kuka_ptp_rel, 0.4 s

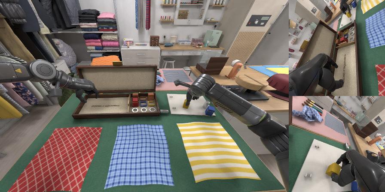R joints 78 49 -60 99 43 -91 67, 598 -300 854, 0 0 -100, 89 -45 0, 15, tips 15 25 124, 16 67 125, 7 44 69, -10 40 61, -21 40 55. L joints -30 136 29 96 -39 33 136, 569 259 927, 15 10 -98, -57 82 -1, 26, tips 15 -19 124, 15 -75 125, 6 -43 74, -10 -40 66, -21 -39 59. Torso joints 179. Base. Head -3 30. Camera 170 -5 1269, 77 -4 -64, -5 -100 1

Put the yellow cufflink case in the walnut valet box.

R: PTP_REL {A1 0.54, A2 -0.08, A3 0.30, A4 0.03, A5 0.36, A6 -0.64, A7 -0.29}
R: GRIP(0.4)
R: SET_index({index_x -0.4, index_y -2.3, index_z -0.6})
R: SET_middle({middle_x 0.1, middle_y 0.1, middle_z -3.7})
R: SET_ring({ring_x 0.1, ring_y 0.9, ring_z -2.6})
R: SET_little({little_x -0.3, little_y 1.3, little_z -2.0})
L: GRIP(25.5)
